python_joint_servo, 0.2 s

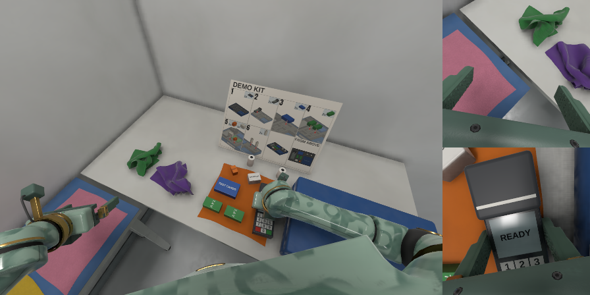R joints 8 40 -50 121 48 -109 118, 298 -217 25, 22 -12 -97, -45 -89 0, 66. L joints -19 50 -8 144 36 -84 69, 353 298 178, 67 1 -74, -1 -100 -2, 110. Torso joints 418. Base. Head -12 52. Camera 115 -15 649, 61 -12 -78, -20 -98 0
right.servo_j([0.135, 0.696, -0.864, 2.115, 0.846, -1.900, 2.058])
right.gripper.move(0.066)
left.servo_j([-0.332, 0.879, -0.142, 2.507, 0.627, -1.458, 1.205])
left.gripper.move(0.110)
torso.move(0.418)
base.move(0.000, 0.000, 0.000)
head.move(-0.201, 0.900)

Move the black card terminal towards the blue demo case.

right.servo_j([0.135, 0.696, -0.864, 2.114, 0.845, -1.898, 2.057])
right.gripper.move(0.060)
left.servo_j([-0.332, 0.879, -0.142, 2.506, 0.626, -1.458, 1.205])
